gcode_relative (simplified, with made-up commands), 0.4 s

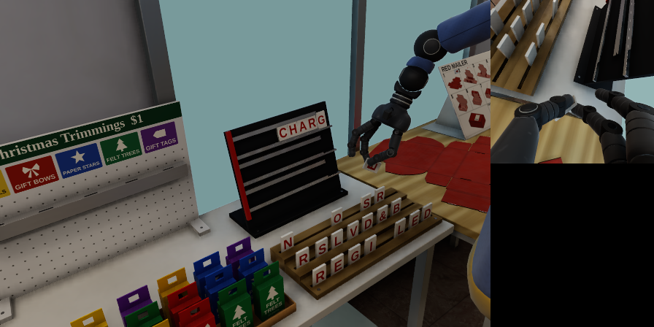R 642 -477 94, 21 45 -87, 96 6 26, 16, tips 0 -9 176, 15 50 178, -15 8 177. Camera 78 490 627, 69 -58 -43, -67 -74 -9

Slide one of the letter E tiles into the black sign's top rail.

G91 G1 X-37.6 Y2.2 Z14.0 A12.0 B-8.4 C5.6 S0.9
